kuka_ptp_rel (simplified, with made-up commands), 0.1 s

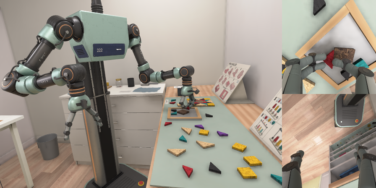R joints -25 40 134 36 -101 -63, 285 -317 112, 0 0 -100, 0 100 0, 126, tips 0 -75 146, 12 74 147, -12 74 147. L joints 6 12 95 12 -102 77, 450 303 39, 0 0 -100, -25 -97 0, 14, tips 0 16 129, 12 -14 131, -12 -15 132. Torso joints 819. Base. Camera 888 -605 390, -66 72 -24, 75 66 -8

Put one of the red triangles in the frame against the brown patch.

L: PTP_REL {A1 0.01, A2 -0.09, A3 -0.30, A4 -0.10, A5 0.28, A6 -0.07}
L: GRIP(0.0)
